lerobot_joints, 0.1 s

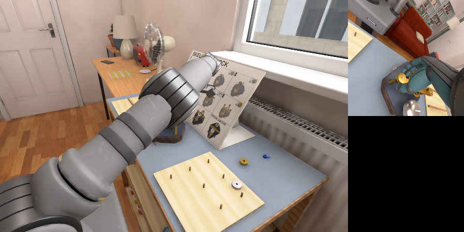R joints -11 62 48 47 -8 99 -117, 432 295 92, 1 2 -100, -95 32 0, 29, tips 13 19 104, 20 59 105, 5 61 105. Torso joints 450. Base. Camera 158 -196 428, 41 76 -50, 88 -47 1
{"j1.pos": -10.6, "j2.pos": 62.3, "j3.pos": 47.5, "j4.pos": 46.9, "j5.pos": -7.8, "j6.pos": 99.5, "j7.pos": -117.3, "grip.pos": 36, "thumb_x.pos": 12.6, "thumb_y.pos": 18.6, "thumb_z.pos": 104.3, "index_x.pos": 20.3, "index_y.pos": 59.3, "index_z.pos": 104.9, "middle_x.pos": 5.1, "middle_y.pos": 60.5, "middle_z.pos": 105.0, "t1.pos": 449.9, "forward.pos": 0.0, "left.pos": 0.0, "turn_left.pos": 0.0}

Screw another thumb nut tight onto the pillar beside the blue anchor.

{"j1.pos": -15.8, "j2.pos": 66.0, "j3.pos": 46.6, "j4.pos": 38.6, "j5.pos": -11.6, "j6.pos": 107.6, "j7.pos": -123.5, "grip.pos": 35, "thumb_x.pos": 12.6, "thumb_y.pos": 18.3, "thumb_z.pos": 104.3, "index_x.pos": 20.1, "index_y.pos": 59.3, "index_z.pos": 105.0, "middle_x.pos": 5.1, "middle_y.pos": 60.6, "middle_z.pos": 105.0, "t1.pos": 449.9, "forward.pos": 0.1, "left.pos": 0.0, "turn_left.pos": 0.0}
